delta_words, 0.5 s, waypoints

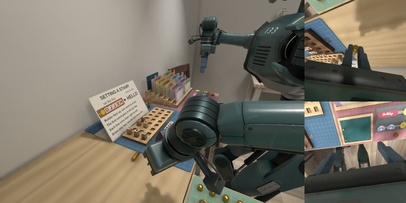R 274 156 791, 0 100 0, 38 0 92, 110. L 18 301 276, -25 88 41, -87 -1 -50, 14. Base. Camera 387, 0 40 91, 100 1 0

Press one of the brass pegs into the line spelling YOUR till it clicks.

R right 0 tipaway 0 L right 12 up 9 away 32 tipnear 17 cw 44 tipright 1 close 14 B500500500
